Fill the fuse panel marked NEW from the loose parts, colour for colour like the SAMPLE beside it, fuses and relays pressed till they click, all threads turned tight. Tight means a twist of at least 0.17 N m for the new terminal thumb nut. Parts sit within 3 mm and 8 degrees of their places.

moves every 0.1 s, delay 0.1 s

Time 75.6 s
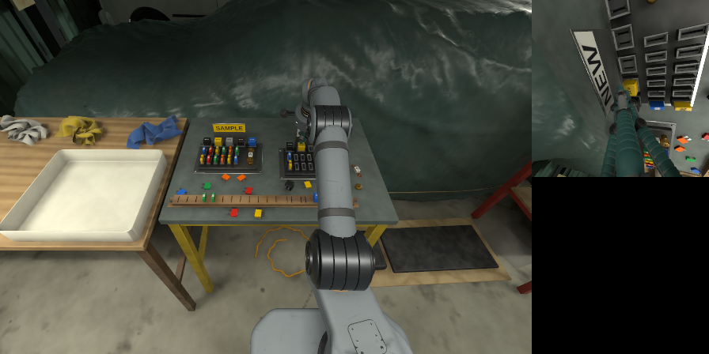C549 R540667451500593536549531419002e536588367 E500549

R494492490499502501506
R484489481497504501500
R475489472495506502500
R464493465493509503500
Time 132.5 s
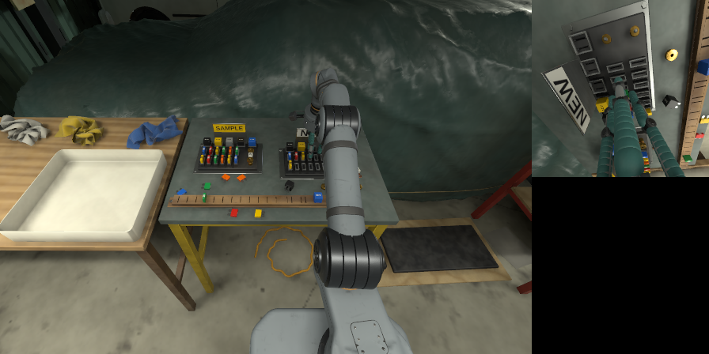C549 R549667433505599510548507412034e542588367 E500549

R500505500
R501504500
hold
R501501500
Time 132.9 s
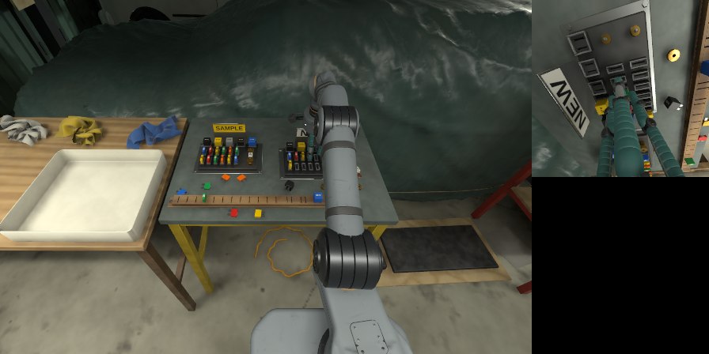C549 R549669433505599510547507412034e541588367 E500549

R499501500
R499502501
R501503501
R501504501
R501506501
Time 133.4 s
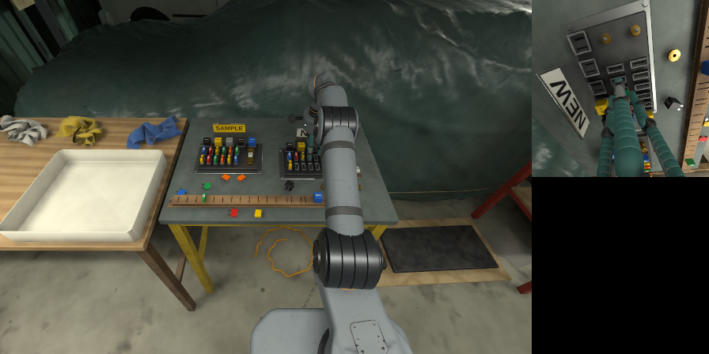C549 R548669434505599510547507412034e541589368 E500549

R500508501
R500509501
R500509501
R501511501
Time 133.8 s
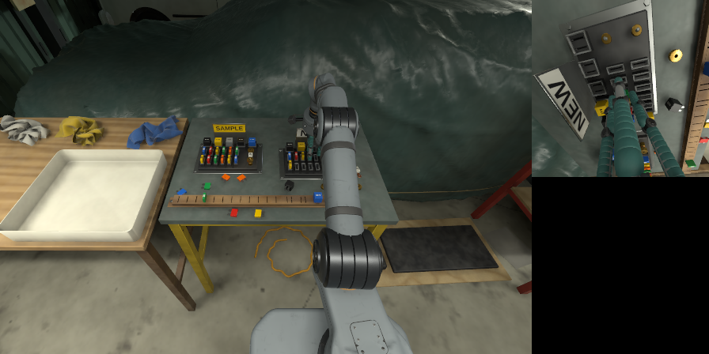C549 R548670434505599511548507412034e541589368 E500549

R501514501
R500516502
R500518502
R500520502
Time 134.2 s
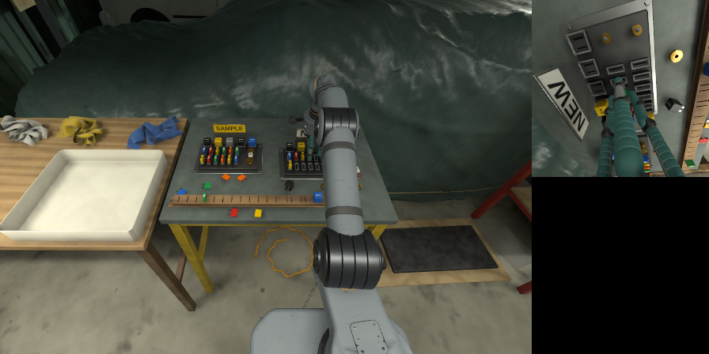C548 R549670435504599511548508412034e541590369 E500549

R500522502
R500503503500500500500
R500500501500500500500
R500500501500500499500
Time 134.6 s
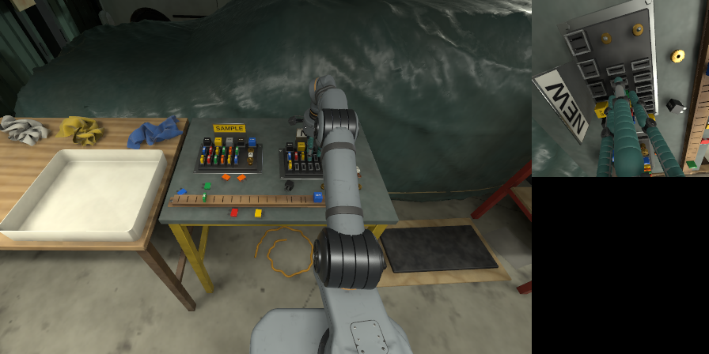C549 R549671434504599511547508412034e542590368 E500549

hold
hold
hold
R500500500500500500510
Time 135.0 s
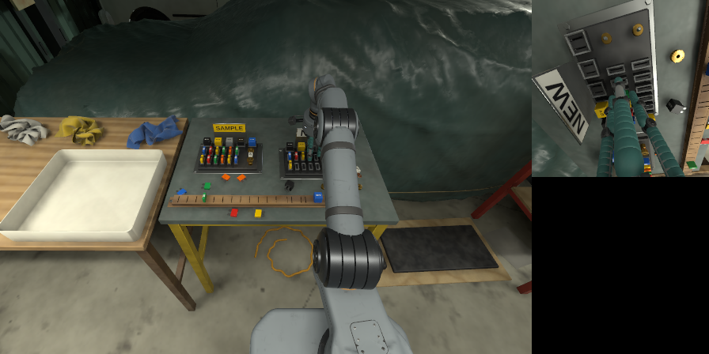C549 R549671434505599511548507412034e541590368 E500549

R500500500500501500507
R500500499
hold
hold
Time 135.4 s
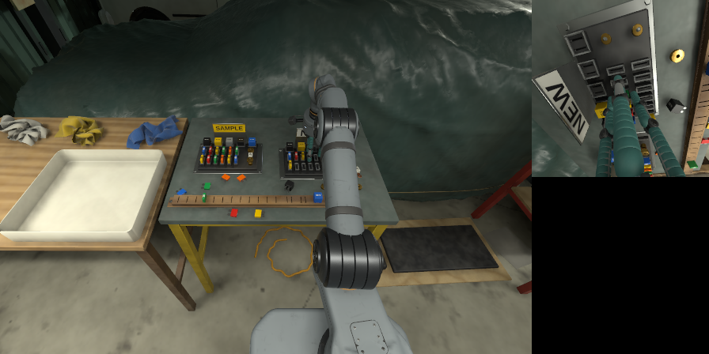C549 R549671434505599511547507412041e541590368 E500549

R500494500
R500486499
R502482495
R504484488499502500500
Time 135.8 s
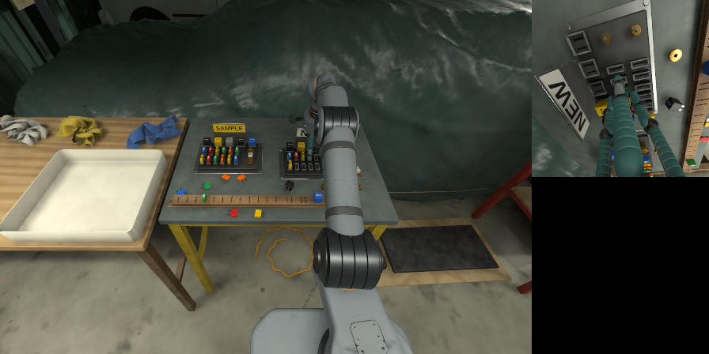C549 R549669433505599511547507412041e541588367 E500549

R509490476499506501500
R513495462498509502503
R517498449497512502500
R519499443497513502500
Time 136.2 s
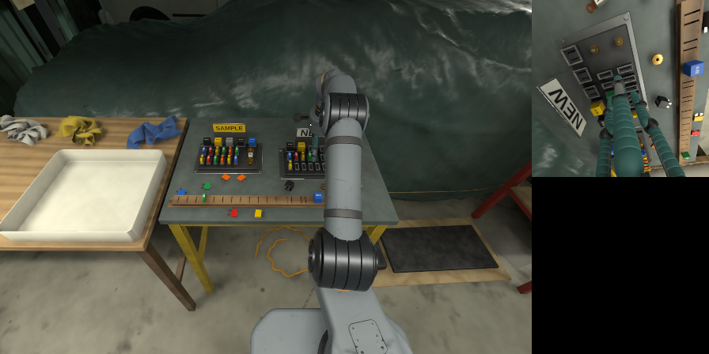C549 R552664424504599509540507409041e542575360 E500549

R521500440497514502500
R521500439496514502500
R520500440495515502500
R520501440495514502500
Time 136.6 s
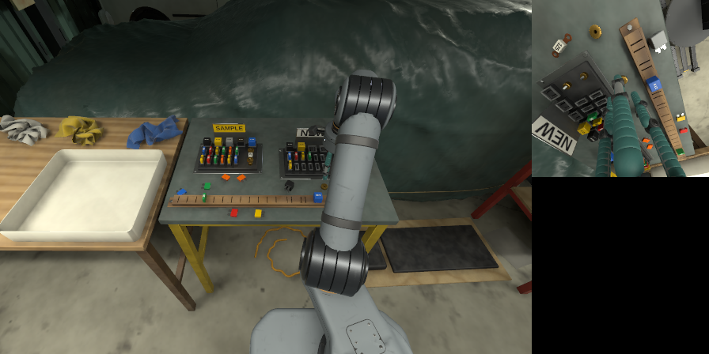C549 R561664399502600506520506402044e544560346 E500549

R518506447496512501500
R516512456496511501500
R510515471497507501500
R505513486498503500500
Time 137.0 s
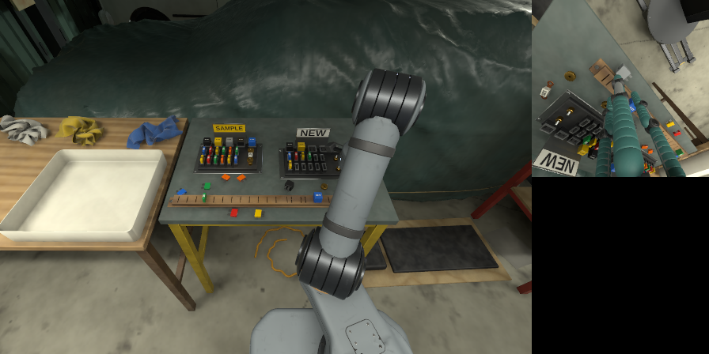C549 R568666377501600502502502400044e548554336 E500549

R501508496498501500500
R500503499
hold
hold
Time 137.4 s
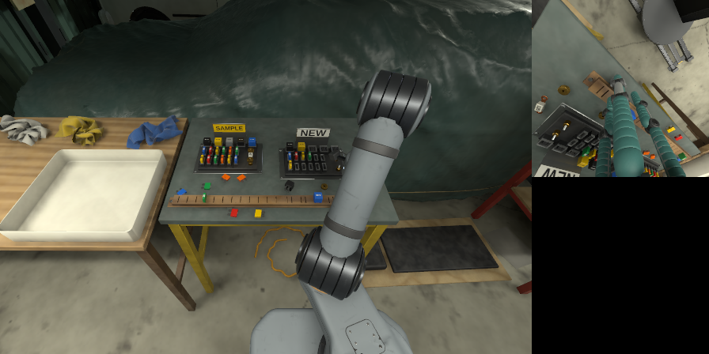C549 R569670373500600500498500400044e550554336 E500549

hold
R500501500500500500464
R500502500
R501503500
R501504501
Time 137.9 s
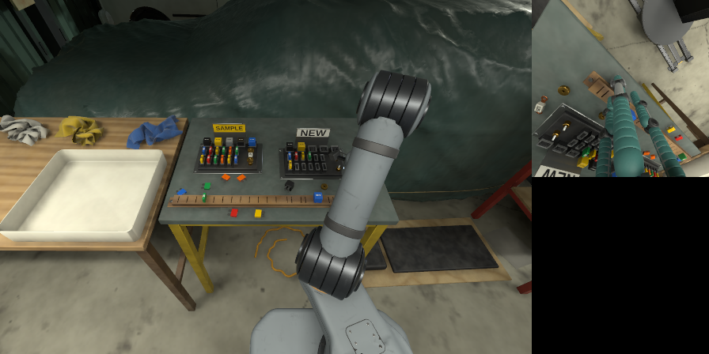C549 R569670373500600500498500400039e550555337 E500549

R501505501
R500505501
R500505500
R500505500
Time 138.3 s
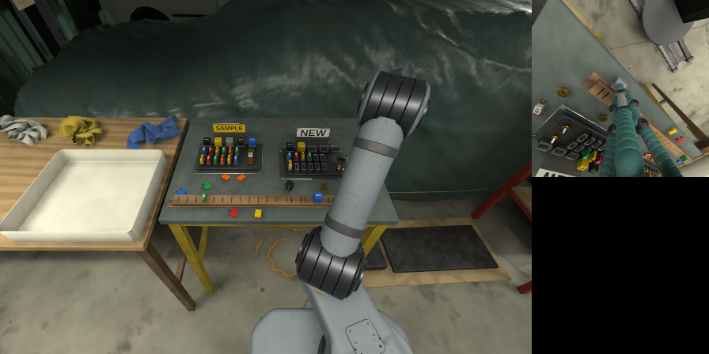C549 R570672373500600500498500400006e551556338 E500549

R501505501
R501505501
R501505501501499500500
R500504500
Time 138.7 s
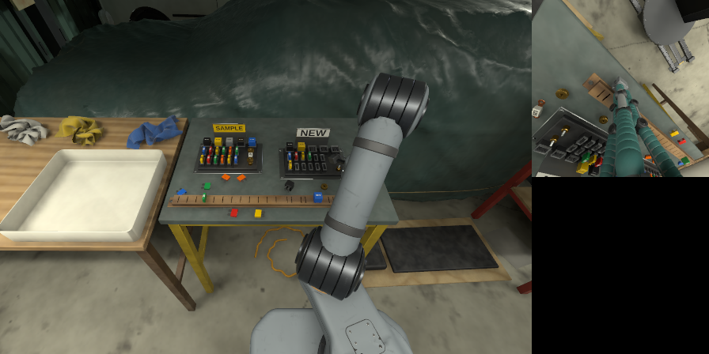C549 R570675373500600500499500400006e551557339 E500549

R500504500
R500503500
R500503501
R500503500
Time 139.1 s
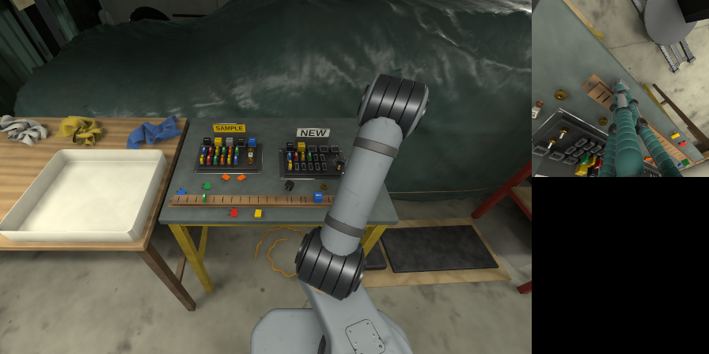C549 R570676373500600500499500400006e552558340 E500549

R500503500
R500502500
R500500500
hold
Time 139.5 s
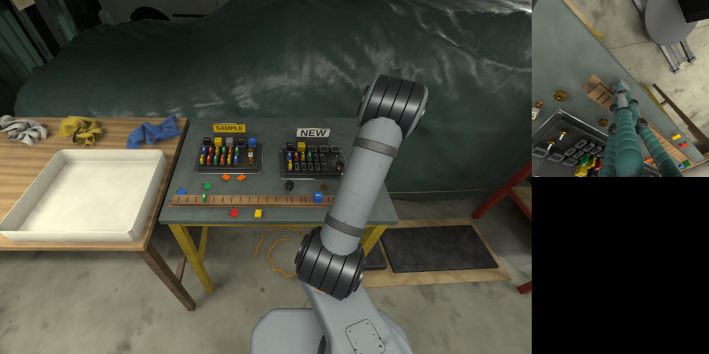C549 R570677374500600501499501400006e552558340 E500549

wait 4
R500501500
R500502500500502500500
R499502500500512500500
R498502499499523500500
R496503498499533500500
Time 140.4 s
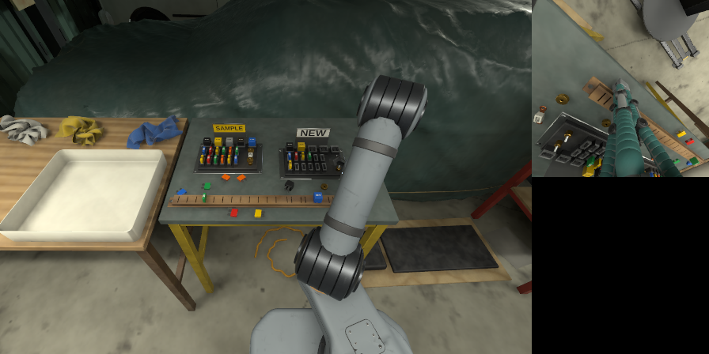C549 R570677374500600501488501401006e552558340 E500549

R496503497500540500500
R496502497500545500500
R496502497499548500500
R496502498499549500500
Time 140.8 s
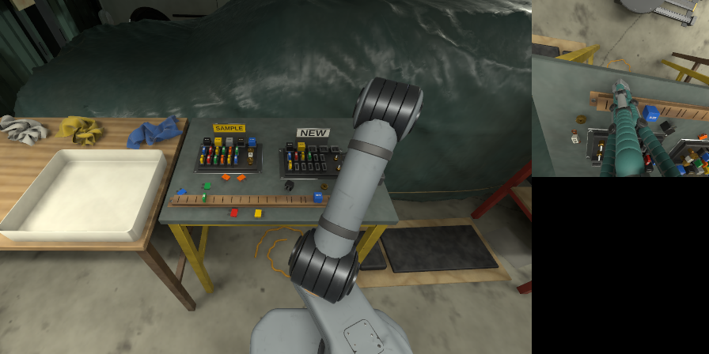C549 R569677373500600501434500425006e550559339 E500549

R496503498500548499500
R496503497500548499500
R495503497499548500500
R495503498499547500500
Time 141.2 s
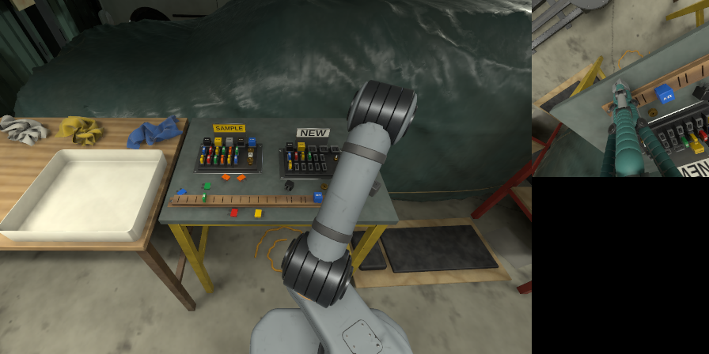C549 R567677372500600501401500486006e548559338 E500549

R496503498499543500500
R497503497500536500500
R498503498500527500500
R498503499499515500500
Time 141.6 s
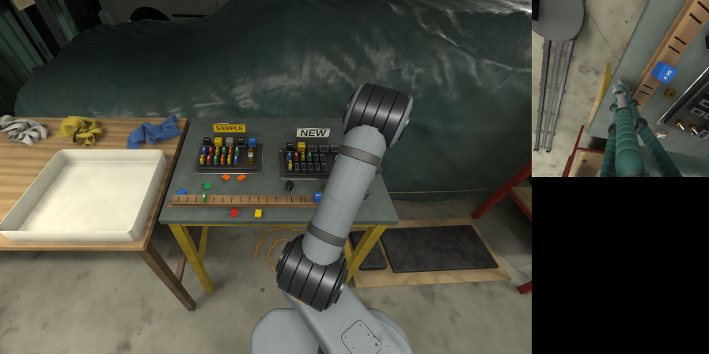C549 R566677371500600501410500543006e546560337 E500549

R499503499499506500500
hold
hold
R500495500
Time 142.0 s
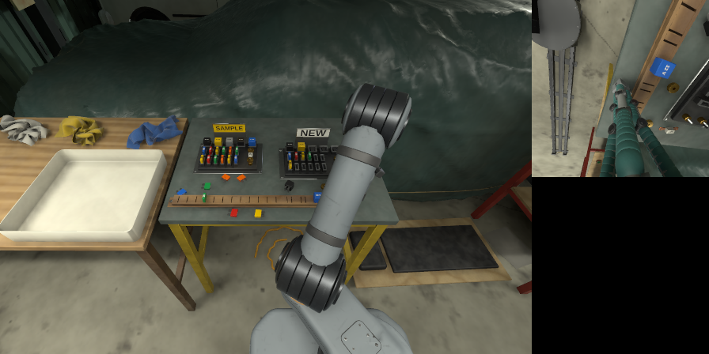C549 R565677371500600500414500550006e545560336 E500549

R500488500
R500485500
R500488500
R500494500
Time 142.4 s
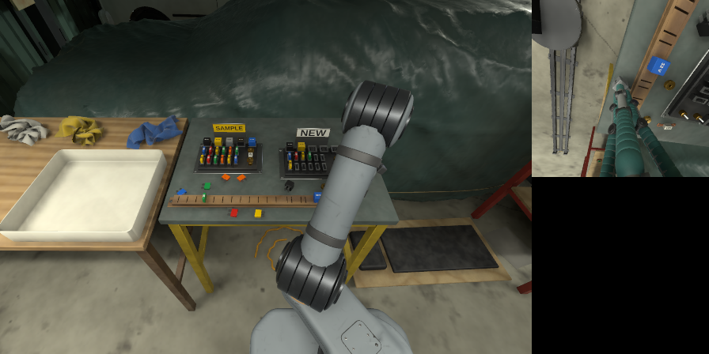C549 R565672371500600500414500551006e544558334 E500549

hold
R500500500
hold
hold
B500506500
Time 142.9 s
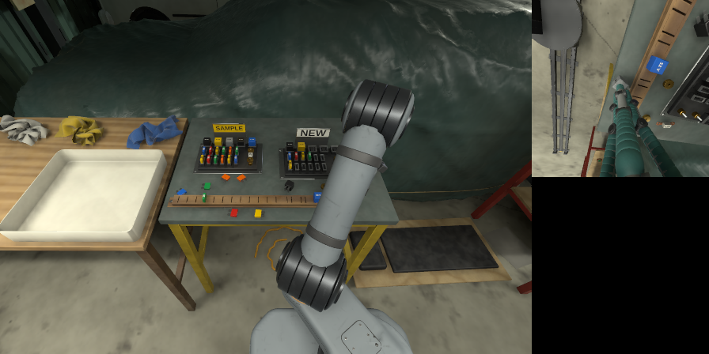C549 R565672370500600500414500551006e544557334 E500549

B500515500
B500527500
B500538500
B500547500
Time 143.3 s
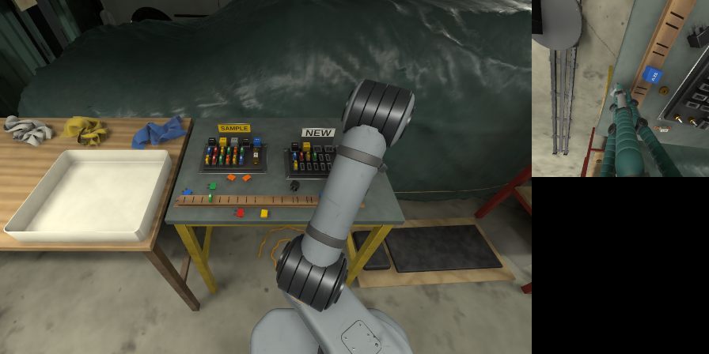C549 R565672370500600500414500551006e545557334 E500549

B500554499
B500560499
B500564500
B500567500
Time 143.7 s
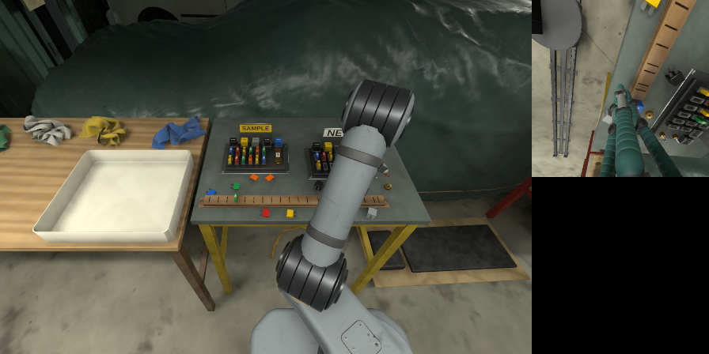C549 R565672370500600500414500551006e547557334 E500549

B500567500
B500565500
B500562500
B500557499
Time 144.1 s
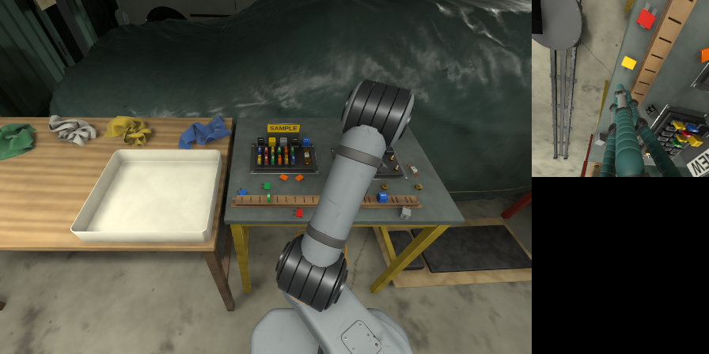C549 R565672370500600500414500551006e547557334 E500549

B500550499
B500541500
B500532500
B500521500
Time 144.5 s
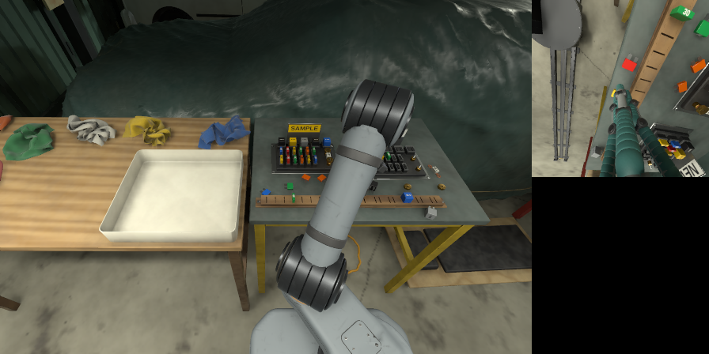C549 R566672370500600500414500551006e546557334 E500549

B500510500
hold
hold
hold
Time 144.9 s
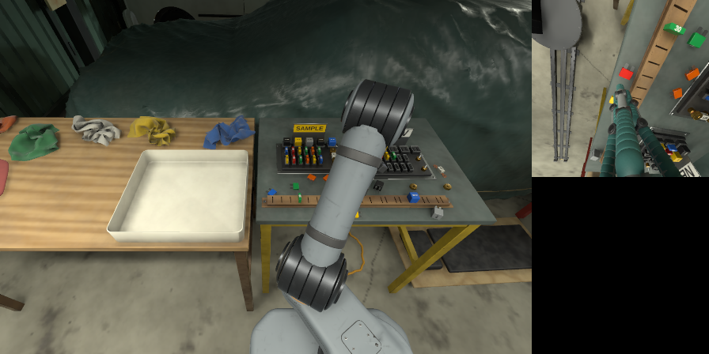C549 R565672370500600500414500551006e544557334 E500549

hold
R503497500501495499538
R509495499502489499500
R517496498504478498500
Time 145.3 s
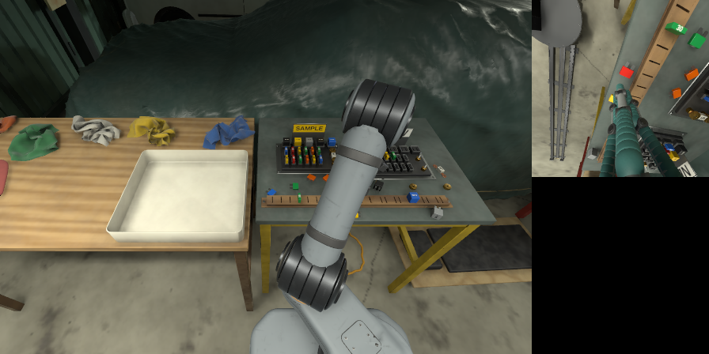C549 R567671370501600501411500546010e544557333 E500549

R525498497505467497500
R530498497506460495500
R533500497506457493500
R533500497506456491500
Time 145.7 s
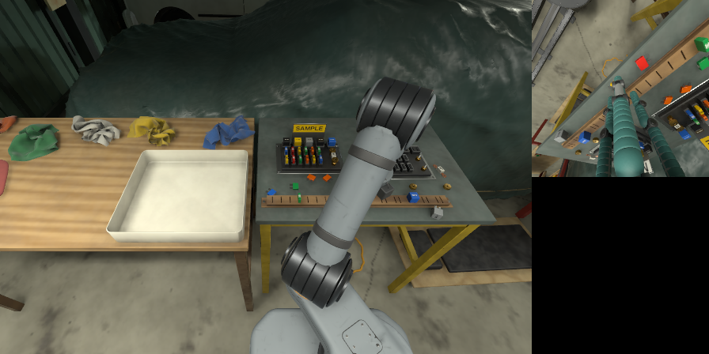C549 R577670369505599510400505498044e548554330 E500549

R533500497505456490500
R531500497504459489500
R529500498504462489500
R528500498503463488500
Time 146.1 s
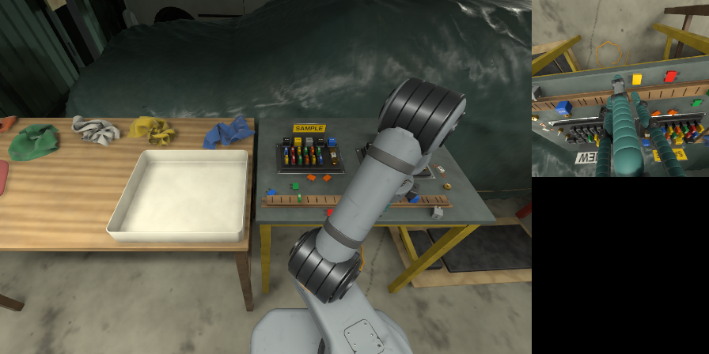C549 R591670368510597521422521441044e556553326 E500549

R528500497502462487500e509507490
R529500498502461486500
R530501498502460484500
R533501497502459481500
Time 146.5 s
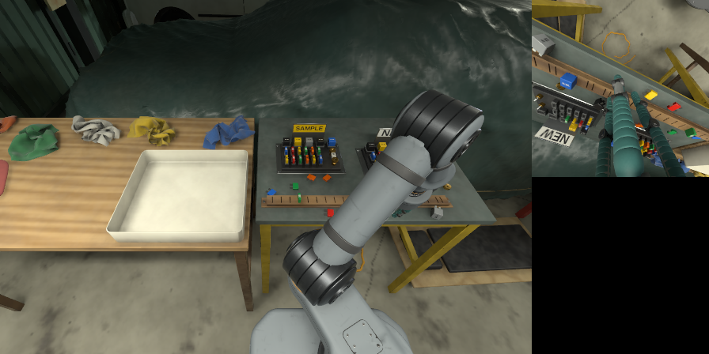C549 R604670367514594531471534411044e561556322 E500549

R534501497501458480500
R533500497500458478500
R533500497500460477500
R534500497500460476500
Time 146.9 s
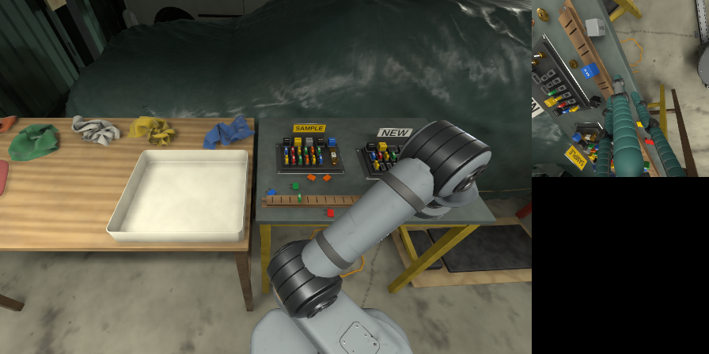C549 R618670365520589542538533413044e564564315 E500549

R534500497499461475500
R534501498499462473500
R533501498498463472500
R532502499498465472500e515525489
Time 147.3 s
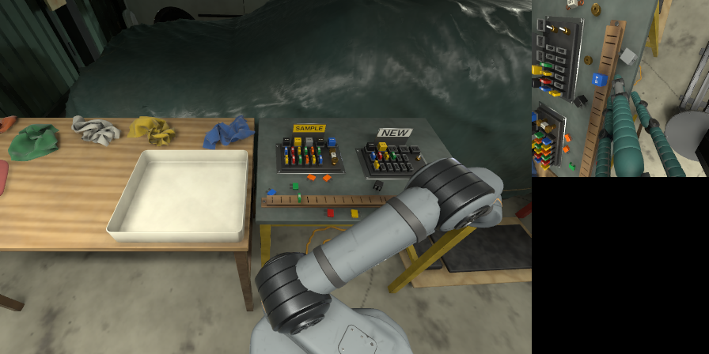C549 R633670364524581553586507450044e569575308 E500549

R532504501497467472500e517522494
R529506503497473476500e515524496
R520507505498482483500e509522498
R511505504500490490500
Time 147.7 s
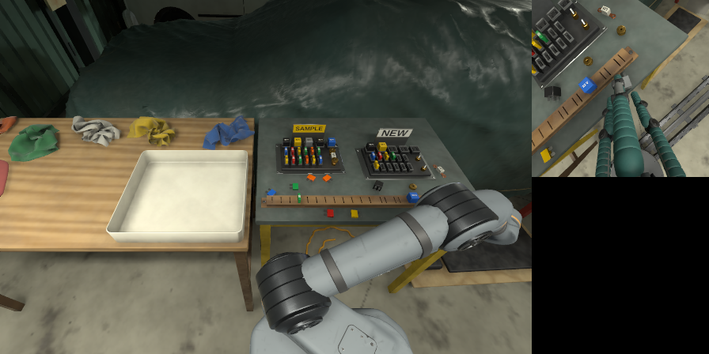C549 R645673364528575560595472491044e575586304 E500549

R504503503
hold
hold
hold
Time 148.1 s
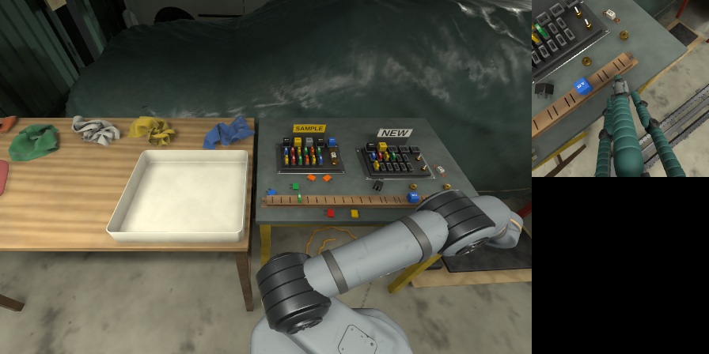C549 R647674365528573562594466497044e577590304 E500549

hold
R502502501499500500500
R503505502
R504509506500499499500
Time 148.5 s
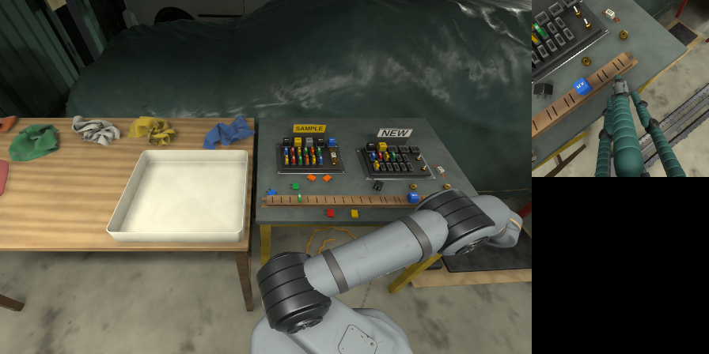C549 R648674365529573562594466497044e578590305 E500549

R505511508
R505509507
R503505505500500500500
R501504503
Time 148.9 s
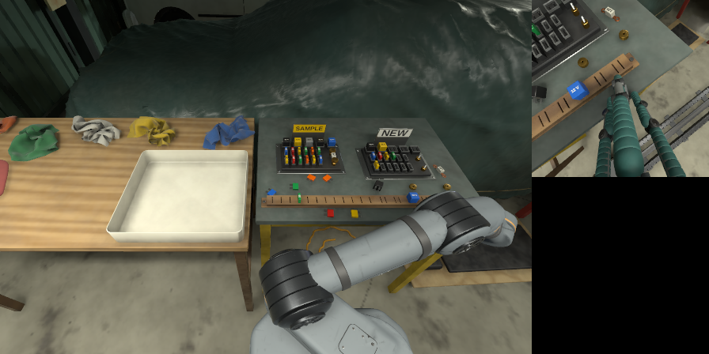C549 R650678368528573562594465498044e579595307 E500549

R500503501
hold
R500500500
hold
R500500500500500500487
hold
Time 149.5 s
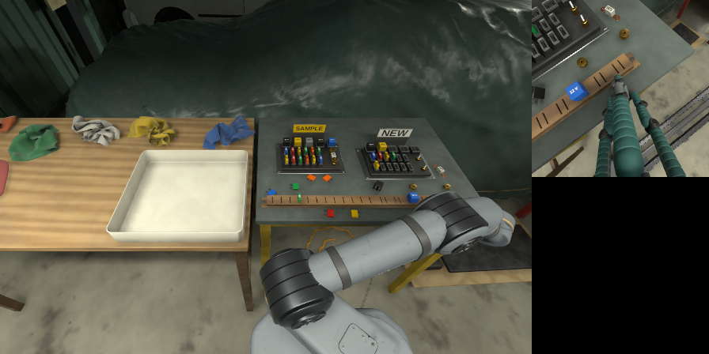C549 R650679368528573562594465498044e580596308 E500549

hold
hold
hold
hold
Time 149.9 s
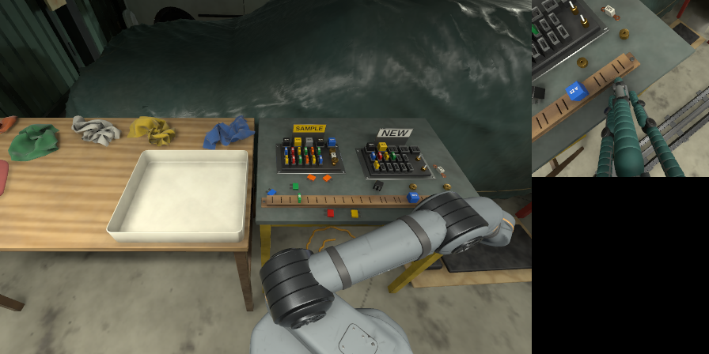C549 R650679369528573562594465498034e580596308 E500549

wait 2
R500493500497499500500
R499486501494498501500
R498485503488495501500
R498489503482492502500
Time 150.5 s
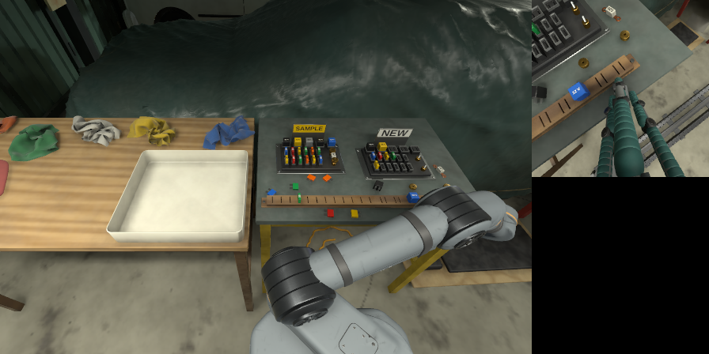C549 R650676369527576559594466500033e580592309 E500549

R499493504477489503500
R499498504475488504500
R499499504475487505500
R499499503476487506500
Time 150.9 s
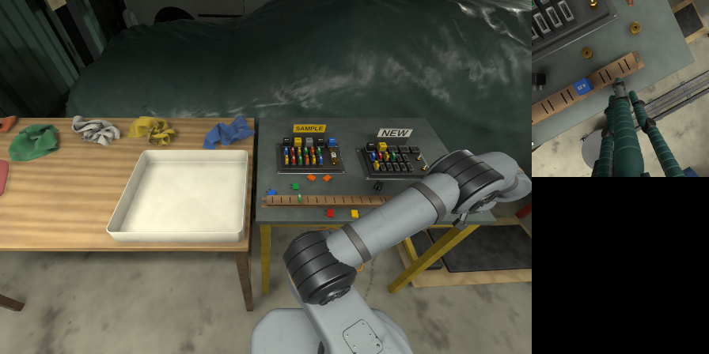C549 R648673370517592537593474524033e586582322 E500549

R499502502477488507500
R499506502480490507500
R500506502487492505500
R500505501493495503500
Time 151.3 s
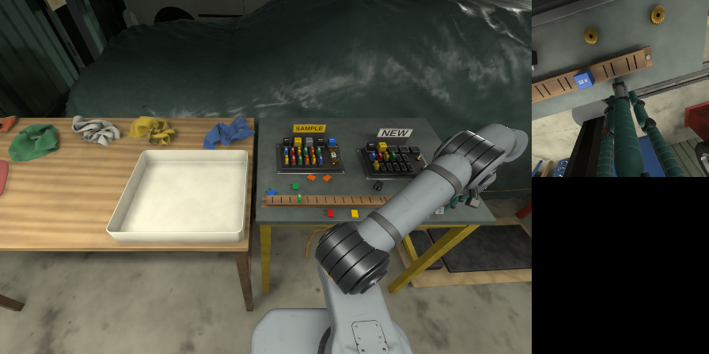C549 R648674372503600506589495545033e598585336 E500549

hold
hold
R499500501
hold
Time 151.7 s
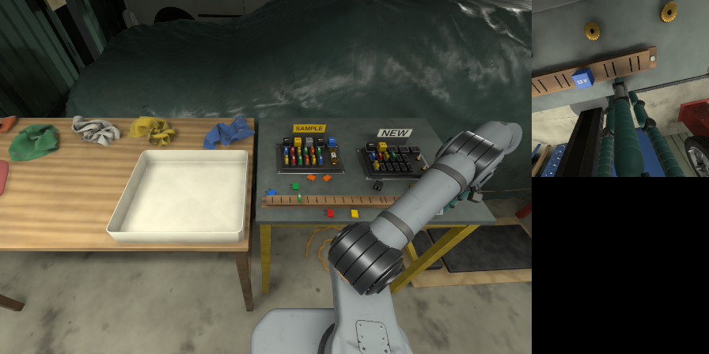C549 R648675372500600499587500549033e601588339 E500549

hold
hold
hold
R500503502
R501506505
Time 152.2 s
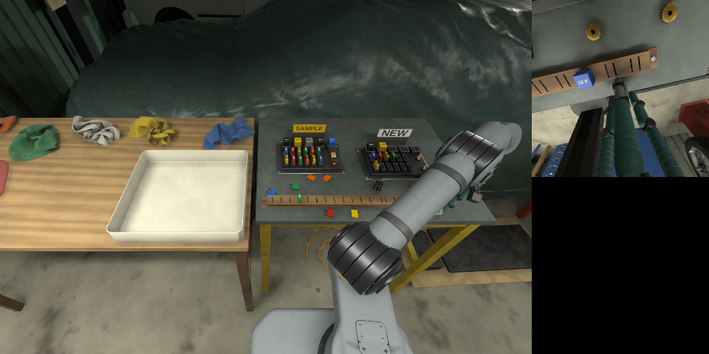C549 R648675372500600500587500549033e601587339 E500549

R501506506
R500502506
R500496507
R500493508
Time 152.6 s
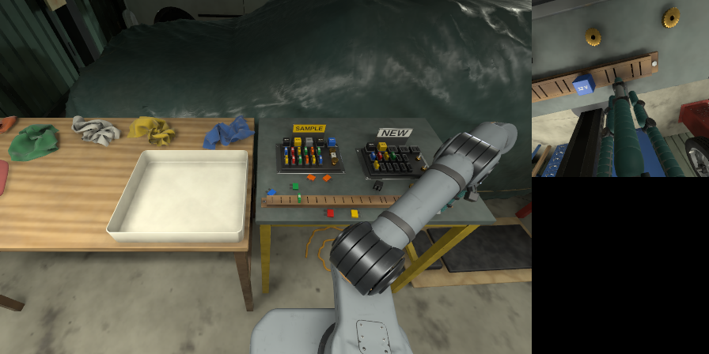C549 R648677374500600499587500549034e602590341 E500549

R500493510501500500497
R499494511
R499495512
R499496512
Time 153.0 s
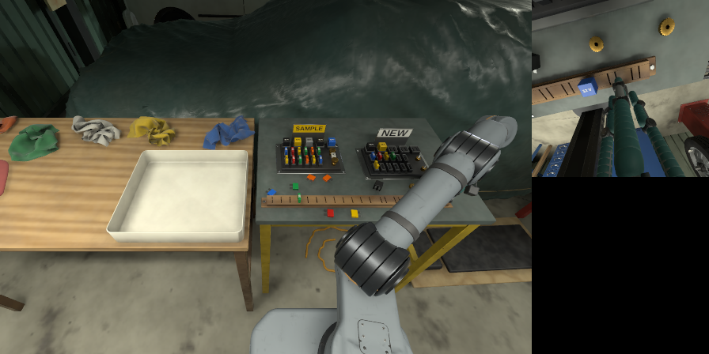C549 R648674378500600499587500549034e602590342 E500549

R499498509
hold
hold
R499500502501500500490
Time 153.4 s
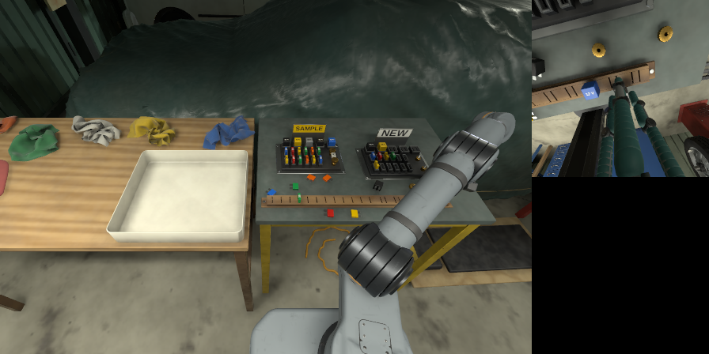C549 R648673380500600499587500549033e603590343 E500549

R500500502501500500490
R500500502501500500490
hold
hold
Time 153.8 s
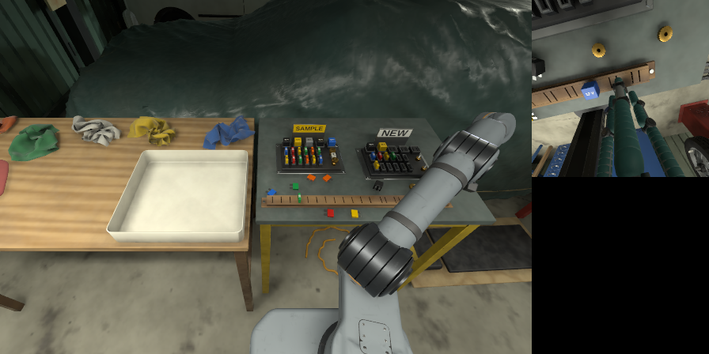C549 R648673380500600500587500549033e603590343 E500549

hold
R500498502
R500492502
R499485502
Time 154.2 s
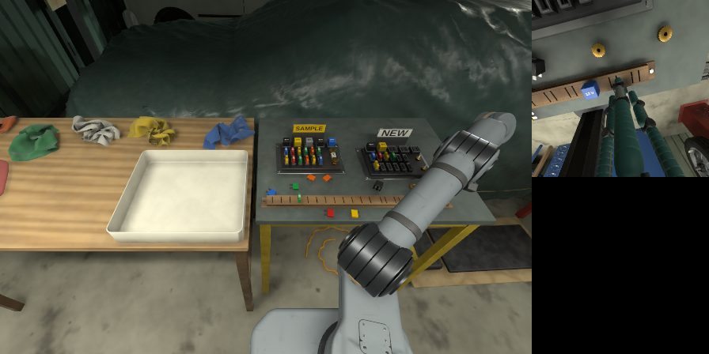C549 R648673380500600500587500549032e603590343 E500549

R499484502
R500488500
R500494500
hold
